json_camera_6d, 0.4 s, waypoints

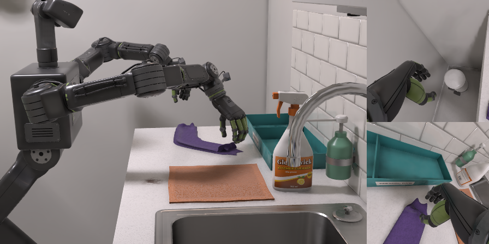R 162 46 1667, -3 93 36, 81 23 -54, 44, tips 15 17 124, 21 76 126, 4 76 125, -12 77 121, -28 79 109. L -11 -99 2100, 2 97 25, -66 20 -73, 44, tips 15 -18 124, 21 -76 125, 4 -77 125, -12 -77 121, -28 -79 109. Base. Camera 1438, -2 -97 -25
{"right": {"position": [0.162, 0.046, 1.667], "rotation": [0.590, -0.275, 0.759, 0.807, 0.234, -0.542], "gripper": 0.044, "thumb": [0.015, 0.017, 0.124], "index": [0.021, 0.076, 0.126], "middle": [0.004, 0.076, 0.125], "ring": [-0.012, 0.077, 0.121], "little": [-0.028, 0.079, 0.109]}, "left": {"position": [-0.011, -0.099, 2.100], "rotation": [0.755, 0.154, -0.637, -0.655, 0.204, -0.727], "gripper": 0.044, "thumb": [0.015, -0.018, 0.124], "index": [0.021, -0.076, 0.125], "middle": [0.004, -0.077, 0.125], "ring": [-0.012, -0.077, 0.121], "little": [-0.028, -0.079, 0.109]}, "base": [0.000, 0.000, 0.000]}

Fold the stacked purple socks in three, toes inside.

{"right": {"position": [0.162, 0.047, 1.666], "rotation": [0.590, -0.275, 0.759, 0.807, 0.234, -0.542], "gripper": 0.044, "thumb": [0.015, 0.017, 0.124], "index": [0.021, 0.077, 0.125], "middle": [0.004, 0.076, 0.125], "ring": [-0.013, 0.076, 0.122], "little": [-0.028, 0.079, 0.109]}, "left": {"position": [-0.011, -0.098, 2.099], "rotation": [0.755, 0.155, -0.637, -0.655, 0.204, -0.728], "gripper": 0.044, "thumb": [0.015, -0.017, 0.125], "index": [0.021, -0.076, 0.125], "middle": [0.004, -0.077, 0.126], "ring": [-0.012, -0.077, 0.121], "little": [-0.028, -0.079, 0.109]}, "base": [0.000, 0.000, 0.000]}
